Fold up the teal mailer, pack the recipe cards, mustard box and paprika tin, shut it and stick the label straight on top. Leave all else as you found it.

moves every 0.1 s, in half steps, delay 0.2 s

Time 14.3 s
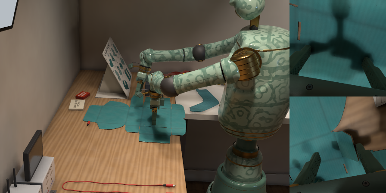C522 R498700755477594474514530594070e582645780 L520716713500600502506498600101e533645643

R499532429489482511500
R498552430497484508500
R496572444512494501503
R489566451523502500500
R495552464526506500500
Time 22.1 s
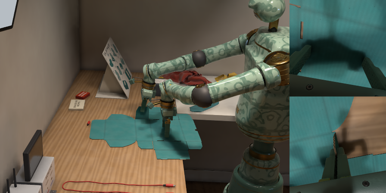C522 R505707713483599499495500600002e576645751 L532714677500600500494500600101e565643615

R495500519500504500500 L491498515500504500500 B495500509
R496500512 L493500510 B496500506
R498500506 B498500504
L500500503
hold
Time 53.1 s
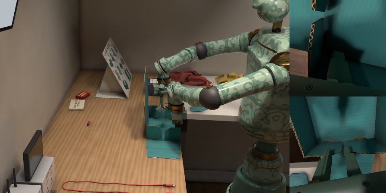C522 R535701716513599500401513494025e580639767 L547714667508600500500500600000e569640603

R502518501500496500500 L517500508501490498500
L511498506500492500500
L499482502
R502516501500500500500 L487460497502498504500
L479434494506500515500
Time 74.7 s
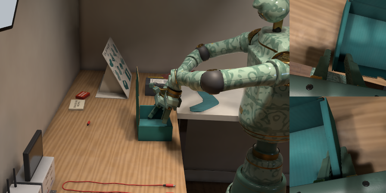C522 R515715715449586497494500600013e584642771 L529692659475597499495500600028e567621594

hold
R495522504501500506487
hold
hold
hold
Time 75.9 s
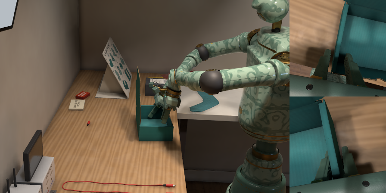C522 R515713716448586497494500600028e584641772 L528692659475597499495500600028e567621594

R523436500502500474500
R526436500502500471500
R524434501502500471500
R524438501501500473500
R517460501501500483500
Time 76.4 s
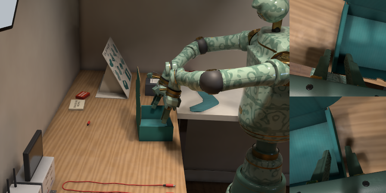C522 R520698716467595498494500600028e581630773 L528692659475597499495500600028e567621594

hold
hold
R500498500501500498500
hold
hold
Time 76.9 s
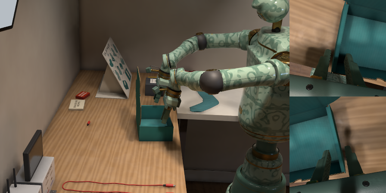C522 R522693716475597498494500600028e580627773 L528692659475597499495500600028e567621594

R500454500e496468505 L525484504
R500406500 L548470507
R503382500 L561462506
R503384500 L556464506
R500384500 L536478502
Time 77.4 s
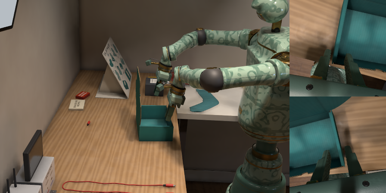C522 R522678716475597499494500600028e579618774 L536687660475597499495499600028e567617592

R500384500
R501386498
R501384498
R501386498
R502394501
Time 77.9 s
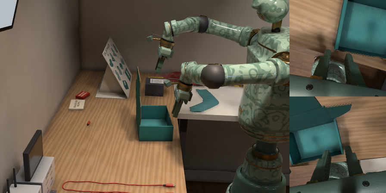C522 R522647716475597499494500600028e580601774 L540685660475597499495500600028e567615592

R503432500
R501474498
hold
hold
L502498501
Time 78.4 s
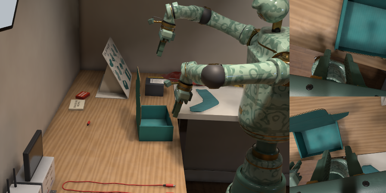C522 R522633716475597499494500600028e581592772 L540685660475597499495500600028e567615592

hold
hold
L502498501
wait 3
B501500502
B504499506
R500500500 B508498513
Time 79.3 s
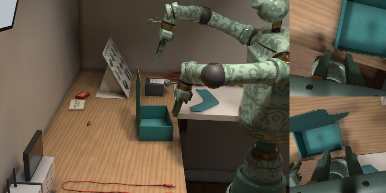C522 R522633716475597499493499600028e581592771 L541684660475597499494500600028e567614592

B512497521
B515497528
B519496533
B521496536
B523496540
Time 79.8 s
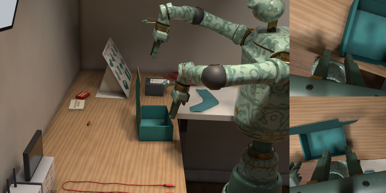C522 R512633707475597497485500599028e566592767 L535684652475597497486500599028e567614587

B524495542
B525495543
B524495541
B523496540
B521496537
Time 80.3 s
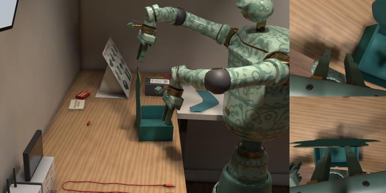C522 R496633687476597493471499596028e541592754 L527684637476597493472500596028e569614577

B518496532
B515497526
B512497520
B508498513
B504499506
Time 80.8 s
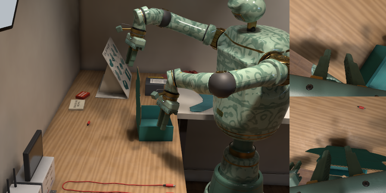C522 R486633671477597491460499592028e524592743 L523684625477597491461500592028e571614570

B503499505
B505497511
B509494520
B514491529
B518488536
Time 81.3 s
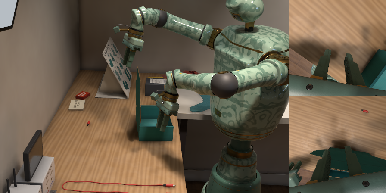C522 R484633666477597490457499590028e518592739 L522684621477597490457500591028e572614568

B521487541
B523486545
B524485548
B524485548
B524486547
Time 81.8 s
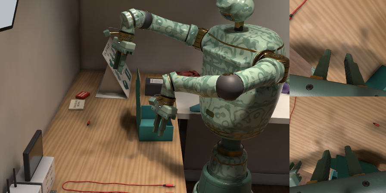C522 R474633647479597486443499582028e497592725 L519684609479597486444500583028e576614563

B522487542
B519489537
B515491531
B511493524
B507495515
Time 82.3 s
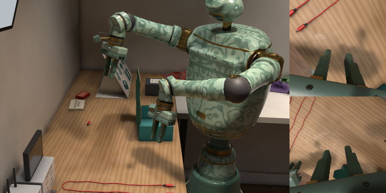C522 R468633627482597483432499573028e479592707 L518684596482597484433500574028e581614559

hold
hold
hold
hold
hold
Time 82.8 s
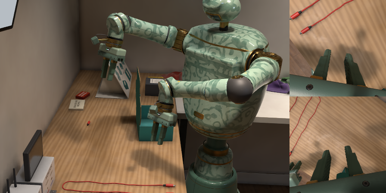C522 R467633624482597483430499571028e476592704 L518684594482597483431500572028e582614559

R497504508500504500500
R484522543500524500500
R469540582498546499507
R458552604497558498500
R455554607498562496509
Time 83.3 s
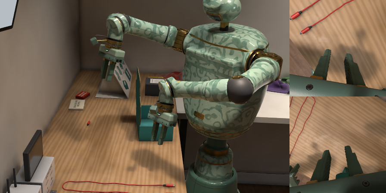C522 R464638632479597486443500582034e474594712 L518684593482597483431500572028e582614559

R458554607500562497500
R459554605500560497508
R459554605500558497500
R459554605500556497506
R459554605501554498500
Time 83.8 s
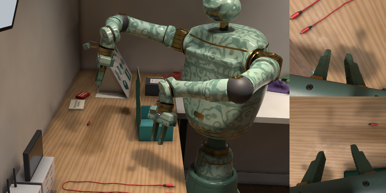C522 R453652660477597496495502600051e474599734 L518684593482597483431500572028e582614559

R458554604501552498507
R458552604500552497500
R459554605500552497506
R459554605500552500500
R459554605500552500507
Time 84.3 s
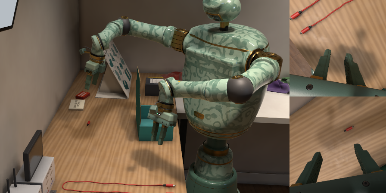C522 R442667687480598506542502591070e479606751 L518684594482597483431500572028e582614559

R461552603498552499500
R459552605500554497506
R458554607501558498500
R459554605500560500508
R461554603498560499500
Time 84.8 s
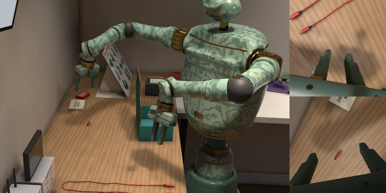C522 R431681715488598514581501559083e483612761 L518684594482597483431500572028e582614559

R459554605498560499515
R458554604498560499500
R461548593500554500500
R476528557500534500500
R491508521
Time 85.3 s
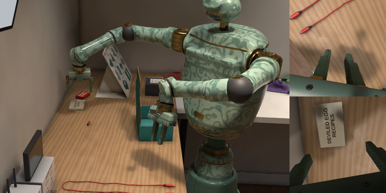C522 R420696742499598517600500509106e483617760 L518684594482597483431500572028e582614559

R500498500
hold
hold
hold
hold
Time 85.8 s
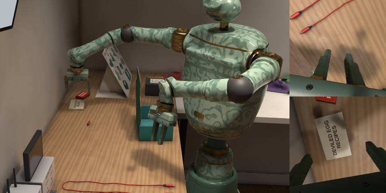C522 R419697745500598517600500503106e483618759 L518684594482597483431500572028e582614559

R500500497
hold
hold
hold
R498520509e495500491
R495542516500498500500
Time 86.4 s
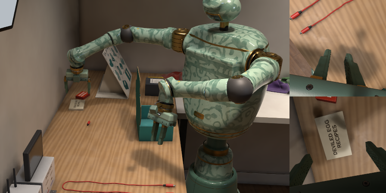C522 R419697744500598517600500503106e482618759 L518684594482597483431500572028e582614559

R490552520
R491552521500498500500
R493548515
R497546510
R499540504
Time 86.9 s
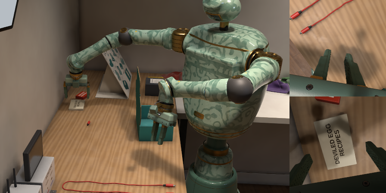C522 R417709749500598517600500504106e480623753 L518684594482597483431500572028e582614559

R500534500500500500470
R500522500
R502512501
R502504501
R502504501500500500497
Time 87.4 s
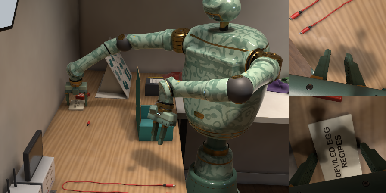C522 R416717749500598517600500505078e479627749 L518684594482597483431500572028e582614559

R502504501500500500497
R502504501500500500497
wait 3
R502470501
R504436495500498500500
R516412472500484500500
R533412444500470500500
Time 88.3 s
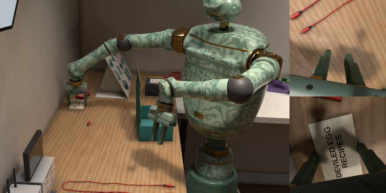C522 R416713749500598517600500505077e480624753 L518684594482597483431500572028e582614559

R545418419500458500500
R552424403500452500500
R557424397500448500500
R558424396501448498500
R557426397501450498500e493478492
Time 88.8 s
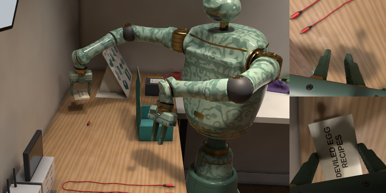C522 R426692731493598516593500537077e486615764 L518684594482597483431500572028e582614559

R556426394498452499500e488474483
R558426396498454499500
R558426396500454497500
R558426396501454498500
R559424394501452498500
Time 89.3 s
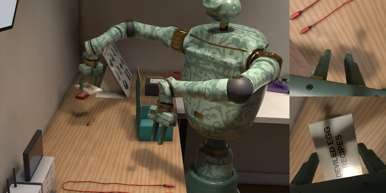C522 R441673704487598512568501573077e483609759 L518684594482597483431500572028e582614559

R559424394500452500500
R559426397498454499500
R559426397500452497500
R558426396501450498500
R557426397500448500500
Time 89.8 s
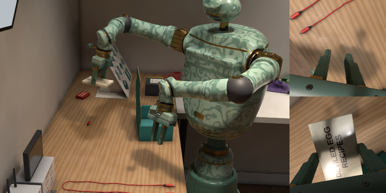C522 R456654677483598505532500595077e477599744 L518684594482597483431500572028e582614559

R557426397498448499500
R558424398498448499500
R555432406500452500500
R535458441500470500500
R514484478498488499500
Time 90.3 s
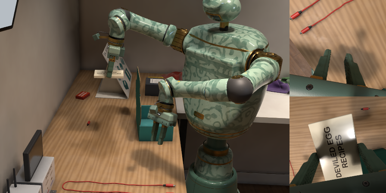C522 R470635650483598498486500599077e476588721 L518684594482597483431500572028e582614559

R500498500
hold
B499500500
B493503499
B481507498
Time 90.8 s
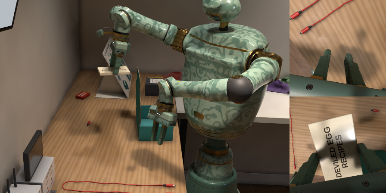C522 R473631645484599496476500597077e476587719 L518684594482597483431500572028e582614559

B467512496
B455516495
B447519493
B444520493
B445520493
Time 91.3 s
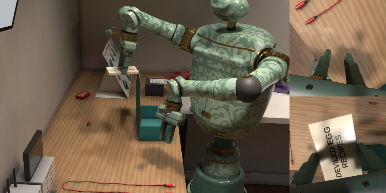C522 R488631652484599496478500597077e495587727 L532684600482597483432500573028e599614565

B450518494
B457516495
B469511497
B483506498
B492501494
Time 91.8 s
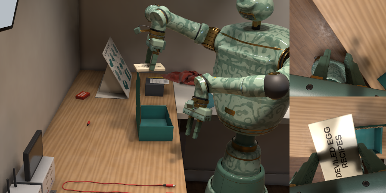C522 R514631663483599496480500598077e521587737 L557684610481597483433500574028e621614574

B490499480
B482499464
B476499454
B477499456
B484499469
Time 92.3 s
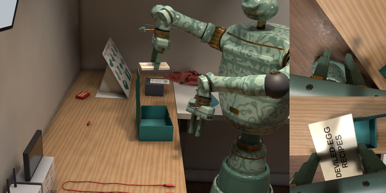C522 R518632676484599498487500599077e532587752 L557685620481597485439500579028e617614580

hold
hold
hold
hold
hold
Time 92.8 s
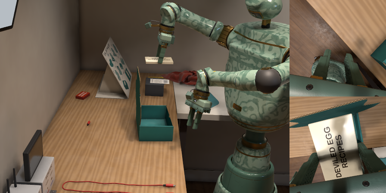C522 R521631688483599499494500600077e538587761 L556685630479597486445500583028e614614584

hold
hold
hold
hold
hold
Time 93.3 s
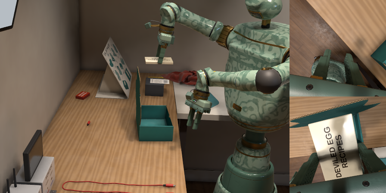C522 R521631689483599499494500600077e538587761 L556684630479597486445500583028e614614584

R502544501
R501592498
R501614498
R500612500
R502610501
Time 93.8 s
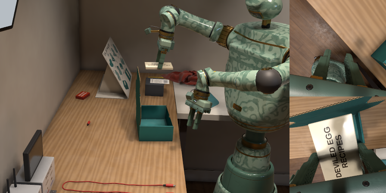C522 R522644689483599499494500600077e536595761 L557684630479597486445500583028e614614584

R503612500
R503612500
R503612500500498503500
R503610500
R503604500
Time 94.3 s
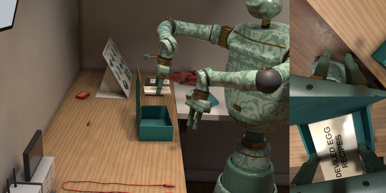C522 R522673689483599499494500600077e533612760 L557684630479597486445500583028e614614584

R502564501
R500522500
hold
hold
hold
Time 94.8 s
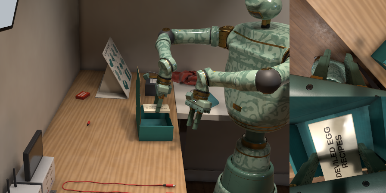C522 R522691688482598499494500600077e533620759 L556684630479597486445500583028e614614584

hold
R500498503
hold
hold
hold
R483522492
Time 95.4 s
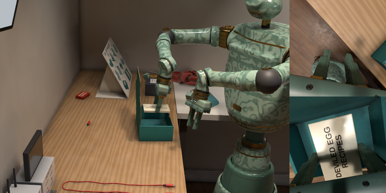C522 R522691689482598499494500600077e533620759 L557684630479597486445500583028e614614584

R470550487500498500500
R477570490
R492576497
R502574501
R502566501
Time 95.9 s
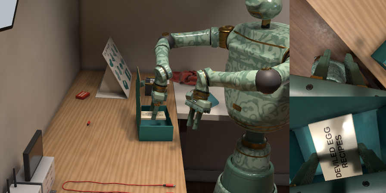C522 R517704687483598499493500600077e534628756 L556684630479597486445500583028e614614584

R502554501
R503540500500500500518
hold
R500500500
hold
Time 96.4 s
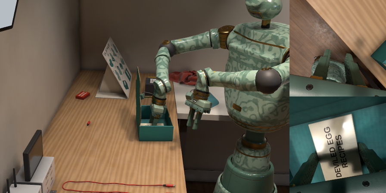C522 R518716687483598499493500600095e535635754 L556684630479597486445500583028e614614584

hold
hold
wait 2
R507458500
R512418504
R512398514
